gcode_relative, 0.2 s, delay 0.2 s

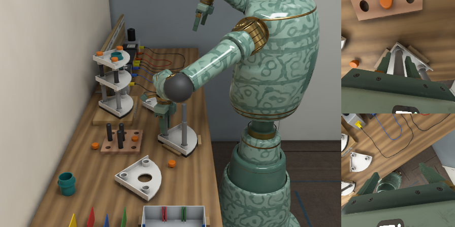R 419 -309 337, 27 0 -96, 0 -100 0, 110. L 348 280 70, 0 1 -100, 3 -100 -1, 40. Base. Camera -207 1451 850, 36 -80 -48, -91 -40 -2

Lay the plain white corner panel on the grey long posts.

T2 G91 G1 X0.8 Y-0.8 Z47.0 A-0.2 B0.4 C-1.0 S39.6
